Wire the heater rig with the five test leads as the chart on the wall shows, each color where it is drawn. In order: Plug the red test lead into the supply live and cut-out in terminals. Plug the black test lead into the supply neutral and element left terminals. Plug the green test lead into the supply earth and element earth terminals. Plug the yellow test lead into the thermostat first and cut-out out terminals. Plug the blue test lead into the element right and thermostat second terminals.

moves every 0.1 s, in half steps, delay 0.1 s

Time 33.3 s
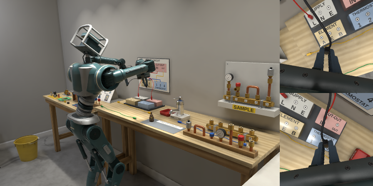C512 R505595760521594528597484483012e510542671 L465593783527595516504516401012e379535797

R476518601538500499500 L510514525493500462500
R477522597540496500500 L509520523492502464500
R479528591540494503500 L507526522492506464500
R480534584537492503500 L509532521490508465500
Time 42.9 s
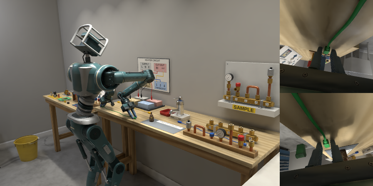C512 R480643678544574449575501566022e510560674 L402642775454570555423500436022e395558795

hold
hold
hold
hold
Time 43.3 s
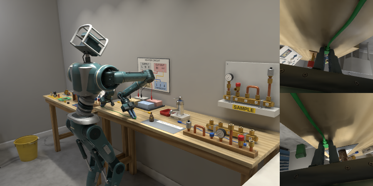C512 R480643678544574449575501566012e510560674 L402642775454570555423500436012e395558795

hold
R498474506 L504476498
R495446512501502498500 L510448495500498500500
R496422523504506501500 L517426493498494496500
R500412534509510502500 L524414494497488492500
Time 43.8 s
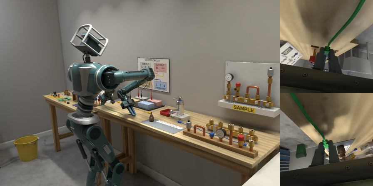C512 R479634681543575450576500565012e510554674 L404632774455571554424501435012e394552795

R501416541513516503500e503432481 L528418495496480486500
R503428545519522503500e497422482 L528430498496474480500
R505442544523524504500e498434475 L528444501497472476500
R506452542523524504500 L530454502497470476500
